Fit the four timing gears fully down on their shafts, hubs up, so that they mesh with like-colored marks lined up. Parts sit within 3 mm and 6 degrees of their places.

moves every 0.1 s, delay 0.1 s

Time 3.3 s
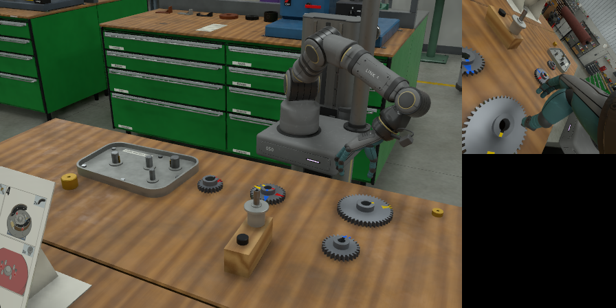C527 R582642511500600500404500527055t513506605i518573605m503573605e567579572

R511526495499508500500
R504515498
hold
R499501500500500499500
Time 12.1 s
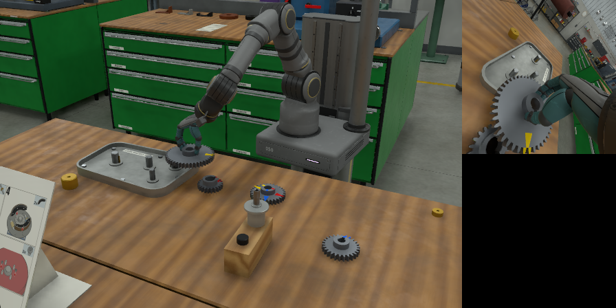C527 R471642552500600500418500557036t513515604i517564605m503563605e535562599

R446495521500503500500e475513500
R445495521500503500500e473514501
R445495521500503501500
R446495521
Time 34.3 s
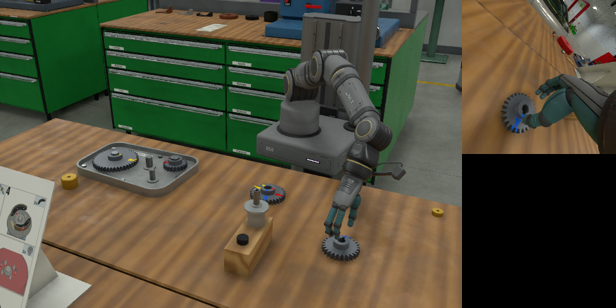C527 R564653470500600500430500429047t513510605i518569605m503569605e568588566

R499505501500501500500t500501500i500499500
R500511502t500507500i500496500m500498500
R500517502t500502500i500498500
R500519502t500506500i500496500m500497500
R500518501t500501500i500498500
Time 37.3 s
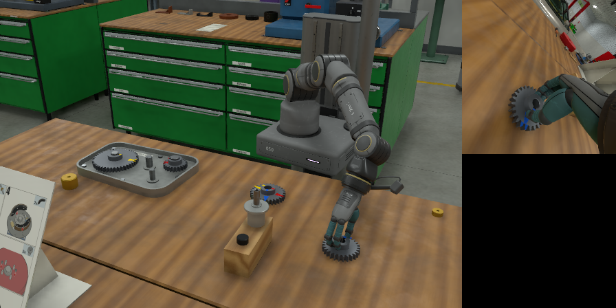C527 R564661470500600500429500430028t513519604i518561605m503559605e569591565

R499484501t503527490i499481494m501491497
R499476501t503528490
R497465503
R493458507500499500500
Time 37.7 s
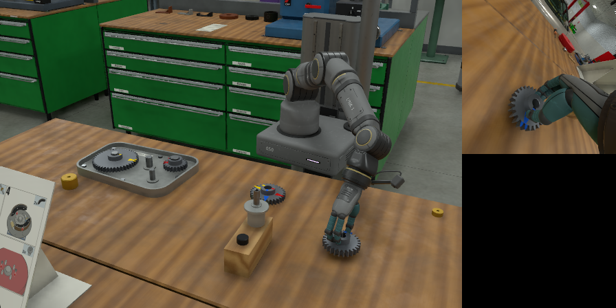C527 R564657470500600500429500430028t513519604i518561605m504559605e569590565

R482459519500496500500
R470466531500492500500
R459478543500490500500
R453487549500489500500
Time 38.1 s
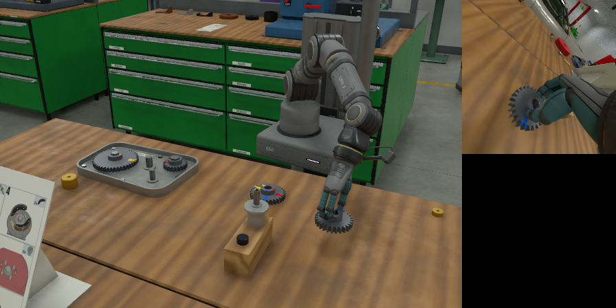C527 R556644478500600500434500425028t513519604i518561605m504559605e564574575

R451494552500488500500
R450497553500488500500
R450498553500488500500
R449498552501488500500
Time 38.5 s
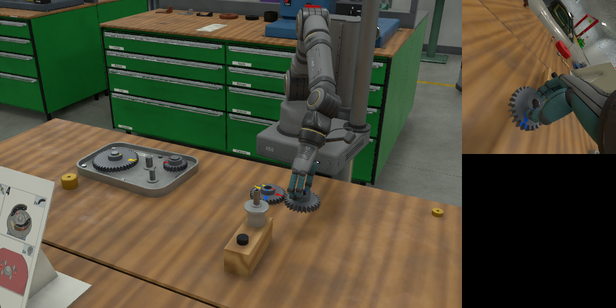C527 R540643495500600499445499416028t513519604i518561605m504559605e557562590

R448498550501488500500
R446497548500488500500
R445497545500488500500
R443497543500487500500
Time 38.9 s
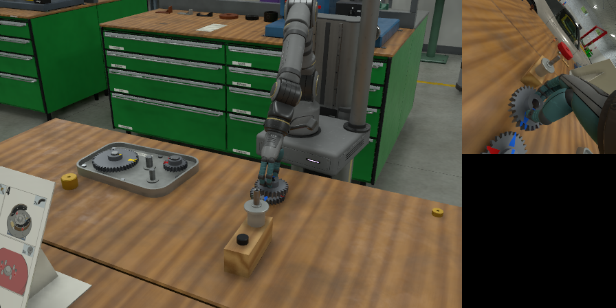C527 R523643512500600499457499410028t513519604i518561605m504559605e550557602

R441498541501487500500
R438498539500487500500e468501523
R436498537500487500500
R434497534500487500500
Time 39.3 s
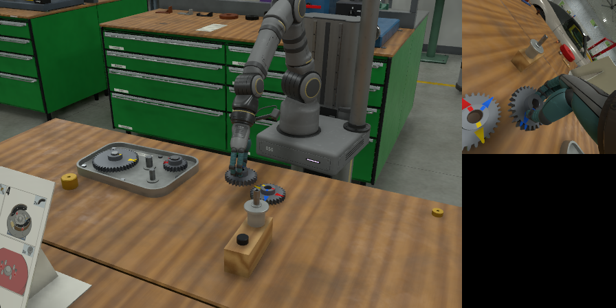C527 R506643523500600500469500405028t513519604i518561605m504559605e544556608

R434497532500487500500
R433497529500487500500
R433498527500487500500
R432498525500487501500t501528490m500491497
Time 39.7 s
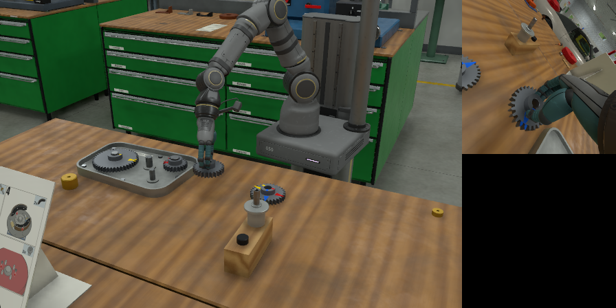C527 R481643534501600500486500401028t513519604i518561605m504559605e527562615

R432499524500487501500
R432499523500487501500
R436501522500488500500
R441502520500489500500
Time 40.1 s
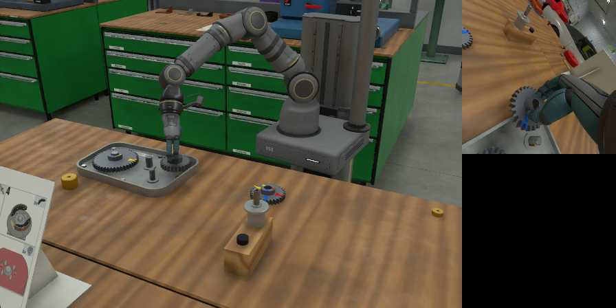C527 R461643541500600500500500400028t512520604i517561605m503559605e516569616

R455504516500492500500
R469505511500495501500
R485503505
R494500502500499501500
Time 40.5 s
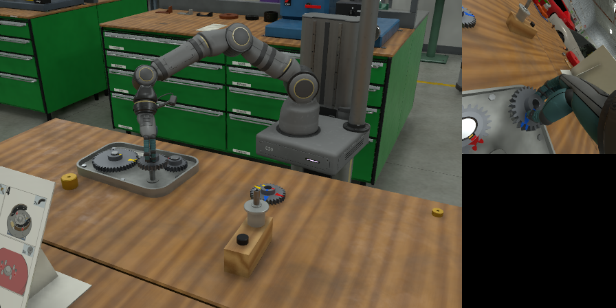C527 R446646547500600500509500400028t511520604i517561605m503559605e504582615

hold
hold
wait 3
R501498499
Rt504528490
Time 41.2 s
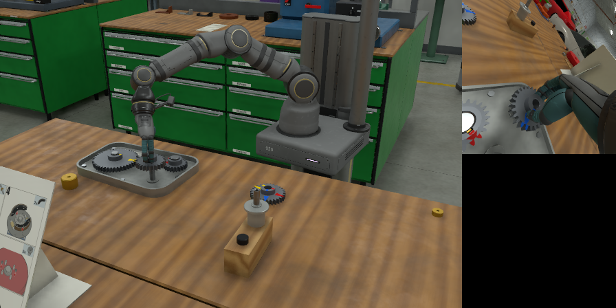C527 R446646547500600500509500400028t511520604i517561605m503559605e504582615

hold
R501497500
hold
hold
hold
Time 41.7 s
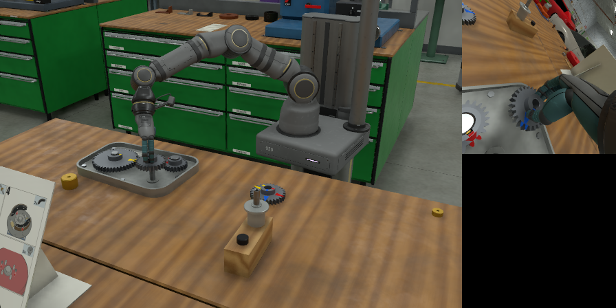C527 R446646547500600500509500400028t512519604i517561605m503559605e504582615

R500500501499499500500
R500502501499497500500
R500506502500496500500
R501509501500495500500
R501511501
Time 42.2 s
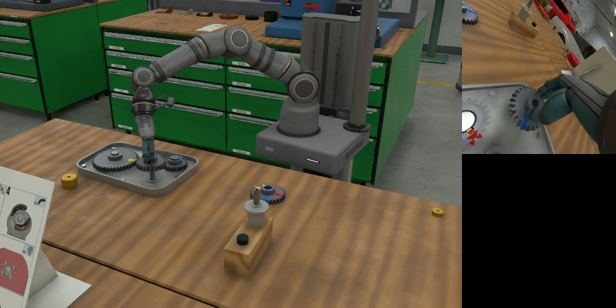C527 R446647547500600500513500401028t512519604i517561605m503559605e503584615

R501512500
R500511500
R500512500
R500512500
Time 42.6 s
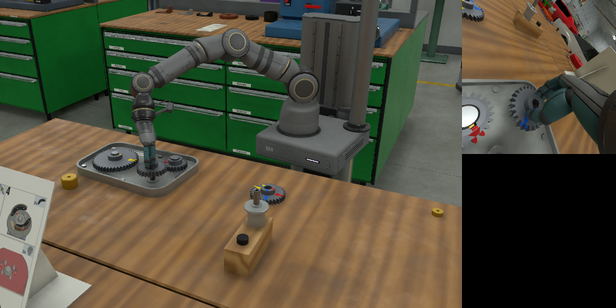C527 R446652547500600500515500401028t512519604i517561605m503559605e502586615

R500512501
R500510500
R501508500
R501504500
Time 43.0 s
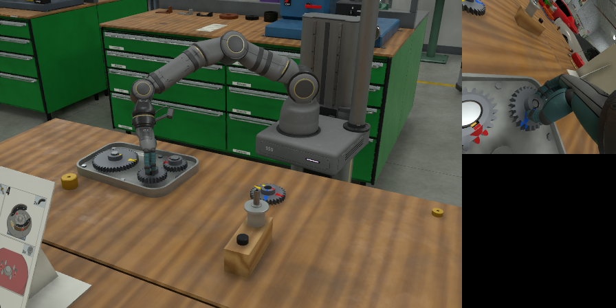C527 R446656547500600500515500401028t512519604i517561605m503559605e501587615

hold
hold
hold
R500499500t501515497i500490498m501495499
R500498500t501500500i500499500m500499500
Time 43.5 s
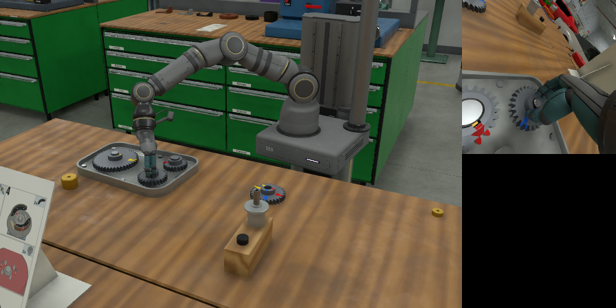C527 R446658547500600500515500401028t512519604i517561605m503559605e501588615

Rt500499500i500501500m500501500
Rt500499500i500502500m500502500
Rt500499500i500502500m500502500
Rt500498500i500503500m500503500
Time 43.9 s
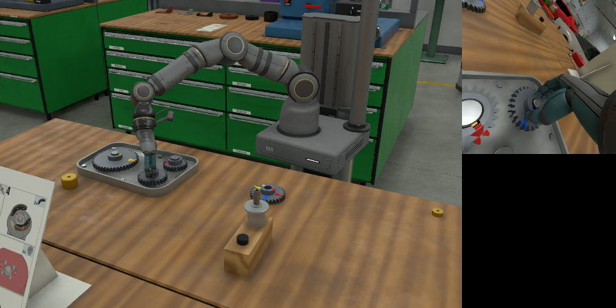C527 R446657547500600500515500401032t513517605i518563606m503561605e501588615

Rt500492500i500506500m500507500
Rt500494500i500505500m500505500
Rt500496500i500502500
Rm501501500
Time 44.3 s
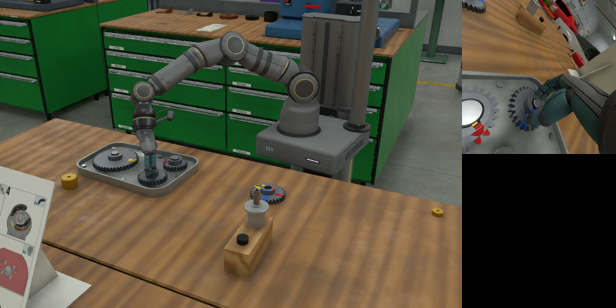C527 R446657547500600500515500401044t512511605i518568606m503567606e501588615

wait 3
R500493500t500501500
R501485500t500498500i500502500m500503500
R505476499500501500500t500497500i500503500m500504500
R512473497500504499500
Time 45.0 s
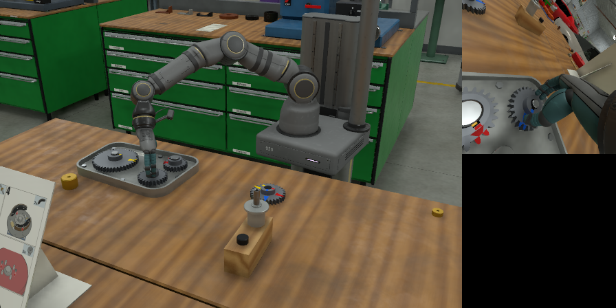C527 R446655547500600500515500401044t512511605i518568606m504568606e502587615

R528476493500508499500i500502500
R544481490500513500500
R559489487500517500500
R566494486500520500500
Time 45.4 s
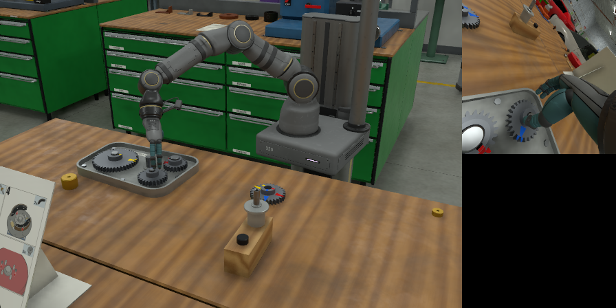C527 R456647545500600499505499400050t512508605i518571606m504571606e512573617

R569498485500520500500
R570500486501521500500
R570501486501520499500
R570501486501521499500
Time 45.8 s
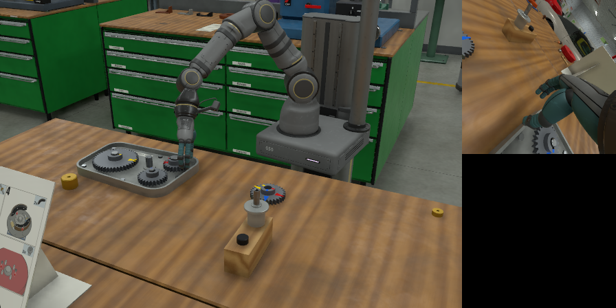C527 R476646540500600499484499401050t512508605i518571606m504571606e525563617

R569501486500521499500
R568501486500520500500
R561501487500518500500
R553501488500515500500
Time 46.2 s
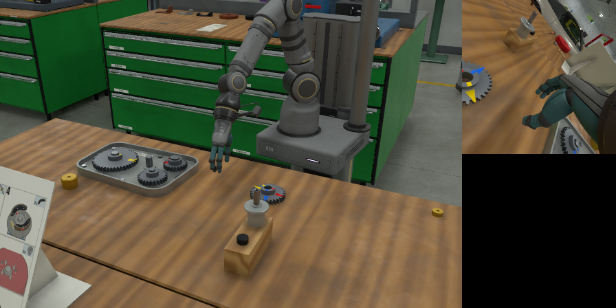C527 R502647535500600500458500409050t512508605i518571606m504571606e547554613

R546501489500514499500
R545505489500514499500
R545509489500514499500
R538514490499512500500
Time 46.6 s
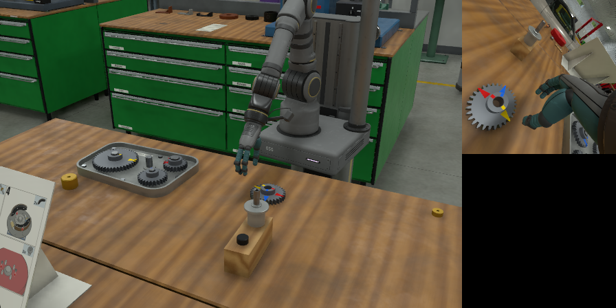C527 R518647532500600501444501417050t512508605i518571606m504571606e554554613

R525516493499508500500
R512513496499505500500
R504508499
hold
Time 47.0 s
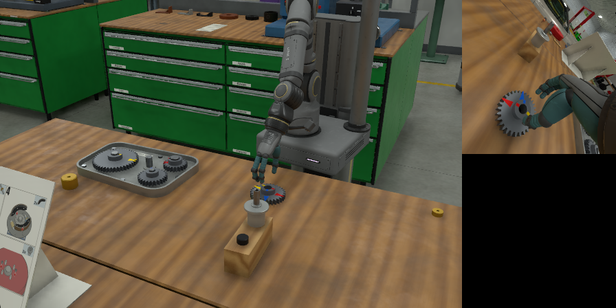C527 R527652529500600500437500422050t512508605i518571606m504571606e554554610

hold
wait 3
R499500500
R498501500
hold
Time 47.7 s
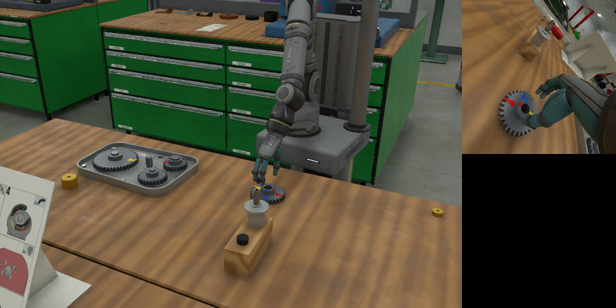C527 R527653529500600500436500423050t512508605i518571606m504571606e553554610

hold
hold
R499505500
R500510501t501506500i500497500m500498500
R500516501t500501500i500498500
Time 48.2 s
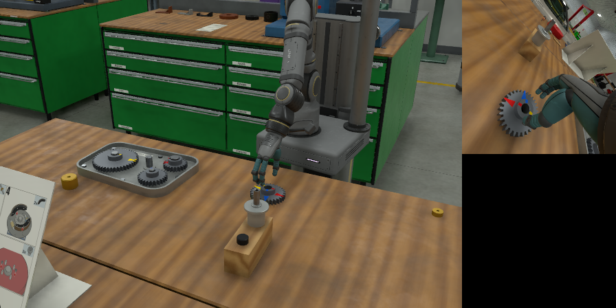C527 R527653529500600500436500423050t512508605i518571606m504571606e553555609

R500519501t501506500i500496500
R500518500t500501500i500499500m500498500
R500516500t500507499i500496499m500497499
R500510500t501516497i500489498m500493498
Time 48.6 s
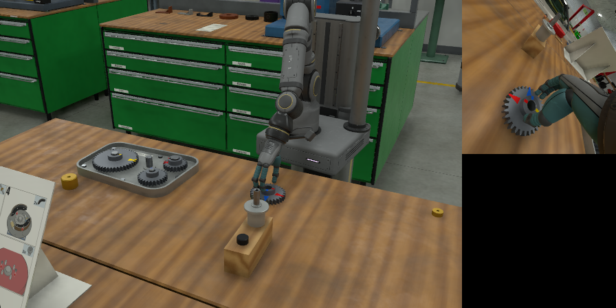C527 R527660530500600500436500423043t513512605i518568606m504569606e551556604

Rt500499500i500499500m500498500
hold
Rt500498501i500501501m500499501
Rt500499500m500495500
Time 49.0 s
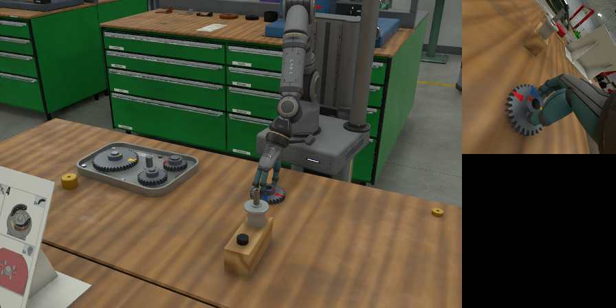C527 R527661530500600500436500423038t513514604i518565605m504566605e551556603

hold
Rm500495500
Rt501511498i500493498m500497499
Rt502522495i499485497m500494498
Rt502526493i499483496m500492497
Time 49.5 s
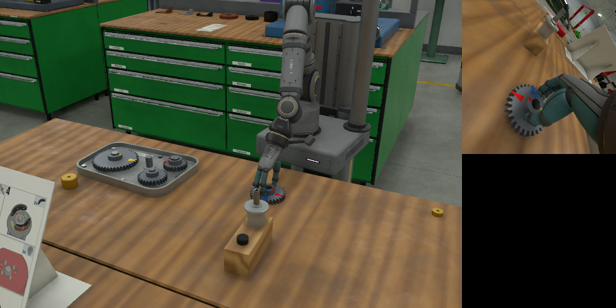C527 R527662530500600500436500423034t513516604i518563605m504562605e551556603

Rt501520496i499488498m500494498
Rt501520495i500486497m500493498
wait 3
R499499500
R499498500
R499497500
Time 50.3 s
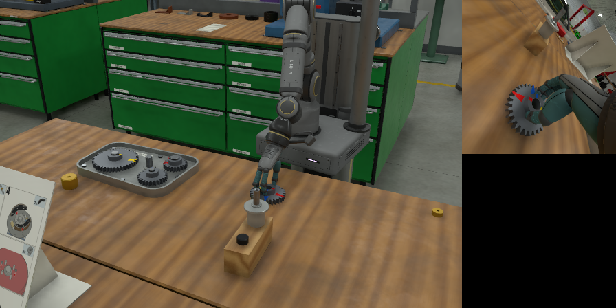C527 R527662530500600500436500423032t513517604i519562605m503562605e551556603

R499496500
R499495500t502523494i498485497m501492498
R499493500t503526492i498483495m501491497
R499486501t503528491i498481495m501490497
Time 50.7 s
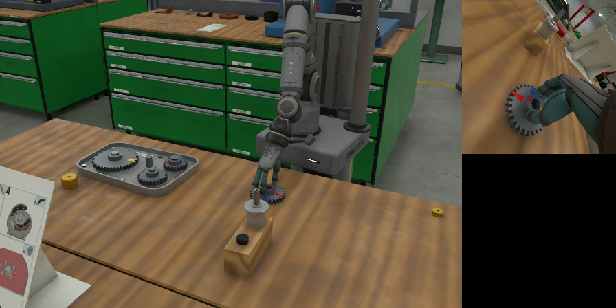C527 R527661529500600500436500423032t513517604i518562605m503562605e551556604

R499478501m501489497
R497467502
R492458504500499500500m501490497
R477459510500496500500
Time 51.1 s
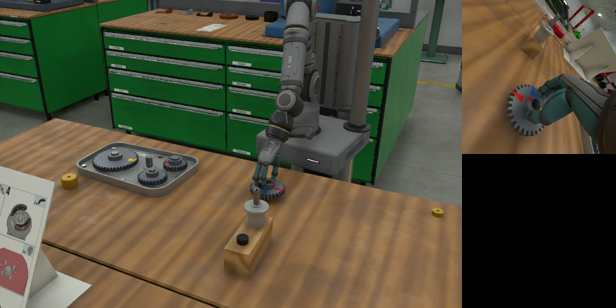C527 R527656530500600500436500423032t513517604i518562605m503561605e553555608

R462466516500493500500
R451479521500492500500
R447487522500491500500
R446493523500491500500
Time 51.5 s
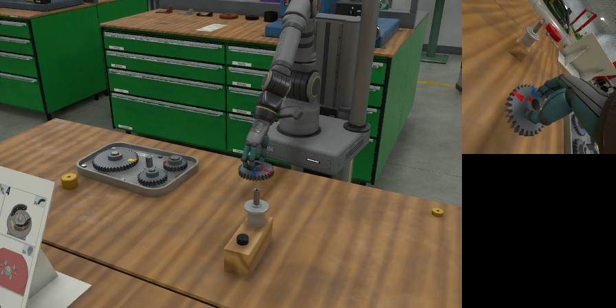C527 R517644534500600500441500420032t513517605i518562605m503561605e556553616

R444496524500491500500
R442497524500490501500
R440498526500490501500
R438498526499489501500
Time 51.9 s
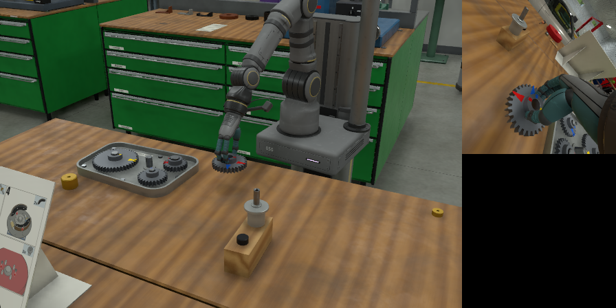C527 R499643542501600500449501414032t513517605i518562605m503561605e552554616

R436498528499489501500
R436497528499489501500
R435497528500489501500
R436498528500490500500t502529490
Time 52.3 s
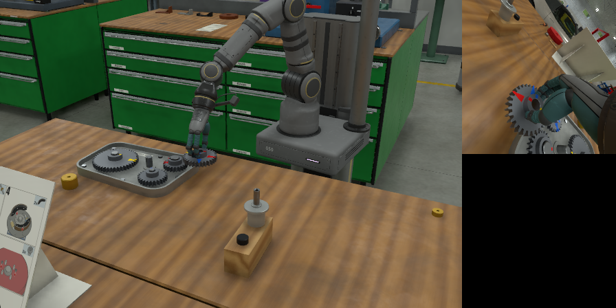C527 R475643552500600499461500408032t513517605i518562605m503561605e539557611

R436498528500490500500
R438499527500490500500
R440500526500490501500
R448502523500491501500
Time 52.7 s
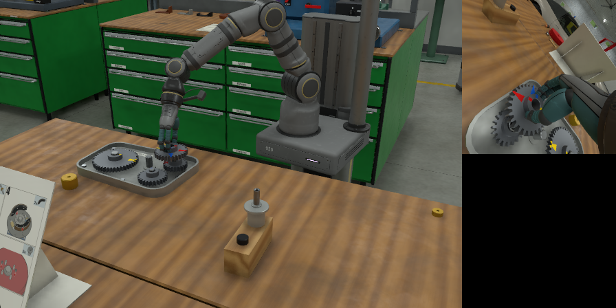C527 R456643560501600500471500404032t513517604i518562605m503562605e527562609

R462503517500494501500
R476503510
R489501504
R496499501500499500500
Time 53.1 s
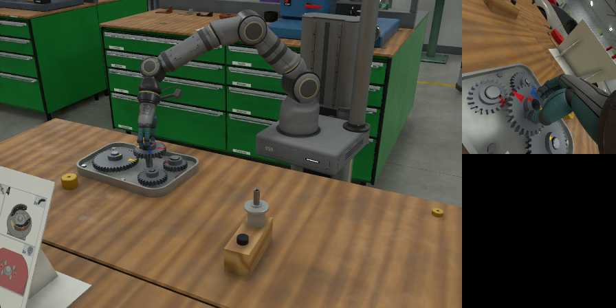C527 R442645567501600500479500402032t513517604i518562605m503562605e515571609

hold
hold
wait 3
R501497500
R502497500t501528490
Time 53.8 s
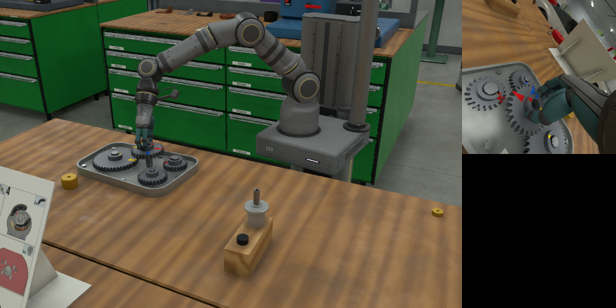C527 R441646567501600500480500402032t513517604i518562605m503562605e514572609

hold
hold
hold
hold
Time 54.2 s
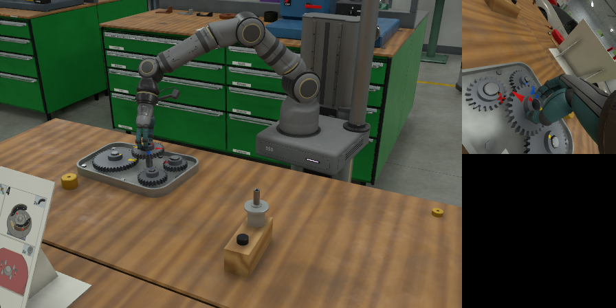C527 R441646567501600500480500402032t512517604i518562605m503562605e515572609

R501501501
R501504501500499501500
R501509501
R500511500
R500513500
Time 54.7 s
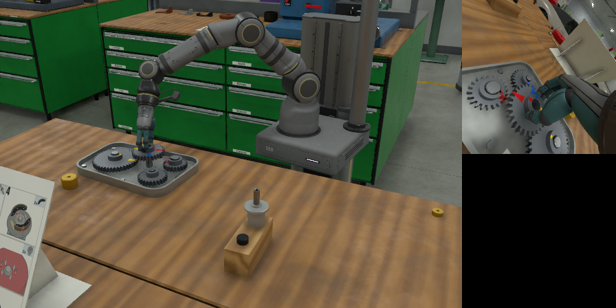C527 R441648567500600500481500402032t512517604i518562605m503562605e514572609

R500513500
R501513501
R500513500
R500511500
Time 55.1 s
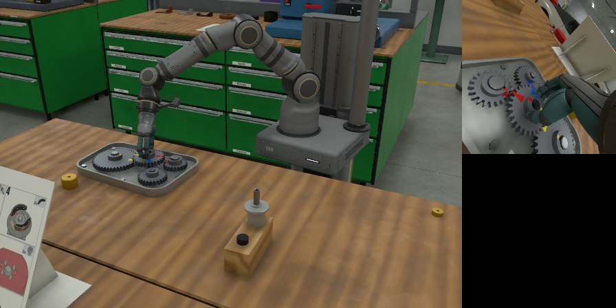C527 R441654567500600500481500402032t512517604i518562605m503562605e512574609

R500509500
R500505500
hold
hold
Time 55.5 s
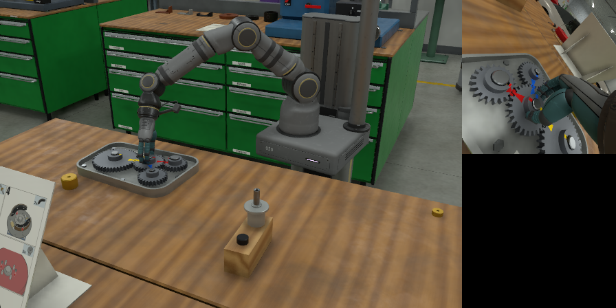C527 R441657567500600500481500402032t512517604i518562605m503562605e511575609

R501498500
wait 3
R500499500t501515497i500490498m501495499
R500498500t501500500i500499500m500499500
Rt500499500i500501500m500501500
Rt500499500i499502500m500502500
Rt500499500i499502500m500503500
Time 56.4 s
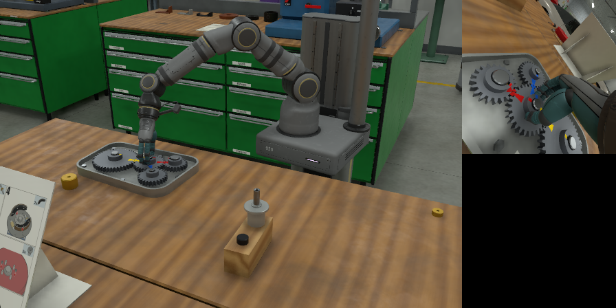C527 R441657567500600500481500402035t512515605i518563606m503563606e511575609

Rt500498500i500503500m500503500
Rt500492500i500507500m500507500
Rt500494500i500506500m500504500
Rt500496500i500502500
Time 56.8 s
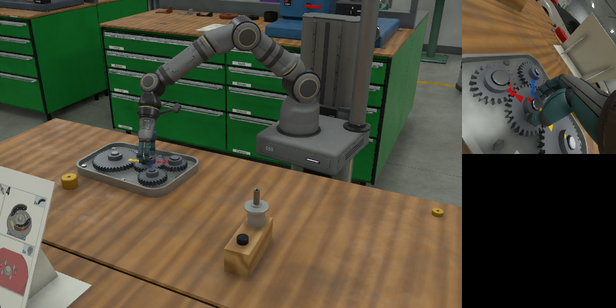C527 R441657567500600500481500402044t512511605i518568606m503568606e511575609

R500499500t501498500i500501500m500501500
R500494500t501494500i500505500m500507500
R500487500t500488500i500511500m501512500
R500473500t500484499i500516499m501517499
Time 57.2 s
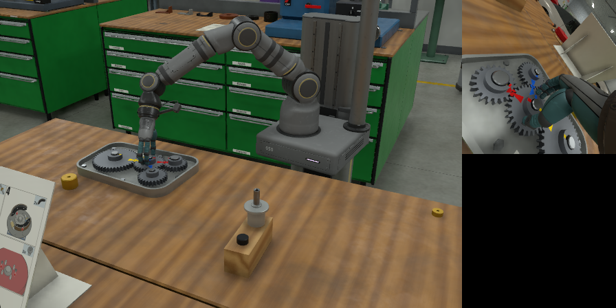C527 R441655567500600500481500402058t513504605i517575606m503575606e512574609

R502461500t500485498m500515499
R508450503
R517447508i500504499
R530452515
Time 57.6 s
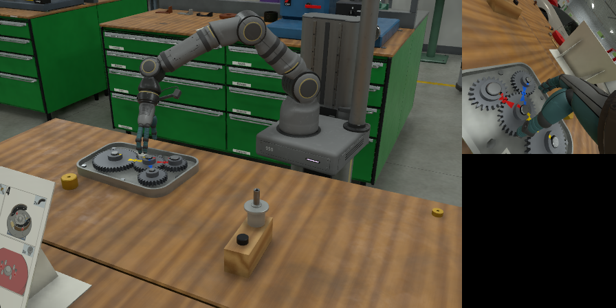C527 R443641568499600500481500402081t513490603i518587605m503589605e518569610

R540461519
R545472522500499499500
R544480521
R536487517
